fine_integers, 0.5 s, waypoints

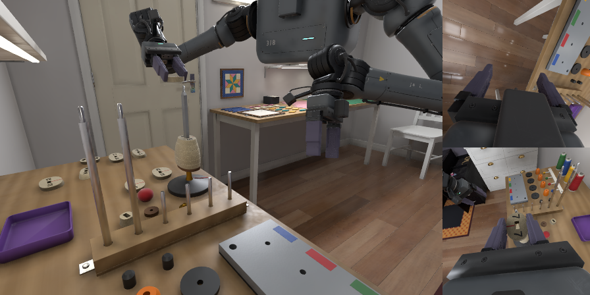R 482 -115 298, 20 82 -54, 97 -24 0, 41. L 329 224 123, 31 18 -93, 95 -10 30, 94. Base. Camera 854 386 297, -70 -64 -31, -67 74 -2
48225,-11461,29769,-18370,-14323,-10094,4069,32920,22363,12252,22044,20474,5415,9400,0,0,0

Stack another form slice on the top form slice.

49528,-6490,29485,-18411,-14377,-10024,3605,32918,22361,12250,22046,20473,5414,9400,0,1,1
